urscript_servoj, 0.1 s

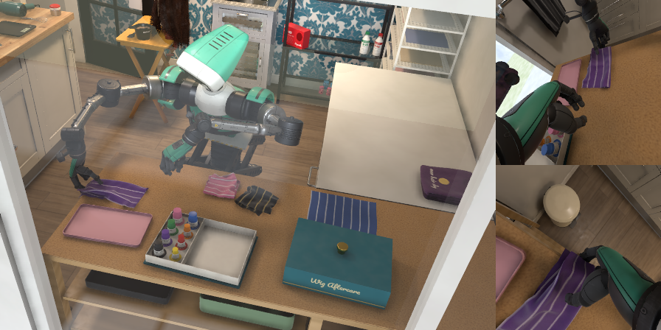R joints 121 37 -103 57 106 -89 98, 680 -232 807, -14 67 -73, 14 -72 -68, 68, tips 15 5 124, 24 88 125, 6 88 125, -10 40 66, -22 39 59. L joints 131 45 -91 99 99 -65 12, 590 73 934, 0 0 -100, -71 70 0, 17, tips 15 -31 124, 24 -63 125, 7 -62 125, -10 -41 66, -21 -39 59. Torso joints 88. Base. Camera 1789 809 1993, -76 -29 -59, -40 91 7
servoj([2.1175, 0.6405, -1.7930, 1.0013, 1.8569, -1.5458, 1.7121]) # right
rq_move(73) # right
set_thumb([0.015, 0.005, 0.124]) # right
set_index([0.024, 0.088, 0.125]) # right
set_middle([0.006, 0.088, 0.125]) # right
set_ring([-0.010, 0.040, 0.066]) # right
set_little([-0.022, 0.039, 0.059]) # right
servoj([2.2874, 0.7854, -1.5840, 1.7342, 1.7333, -1.1311, 0.2132]) # left
rq_move(211) # left
set_thumb([0.015, -0.031, 0.124]) # left
set_index([0.024, -0.063, 0.125]) # left
set_middle([0.007, -0.062, 0.125]) # left
set_ring([-0.010, -0.041, 0.066]) # left
set_little([-0.021, -0.039, 0.059]) # left
set_torso([0.088])
set_base([0.000, 0.000, 0.0000])

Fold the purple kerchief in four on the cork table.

servoj([2.1365, 0.6350, -1.7914, 1.0052, 1.8474, -1.5664, 1.7240]) # right
rq_move(74) # right
set_index([0.024, 0.089, 0.125]) # right
set_middle([0.006, 0.089, 0.125]) # right
set_little([-0.021, 0.039, 0.059]) # right
rq_move(212) # left
set_base([0.000, 0.000, -0.0001])
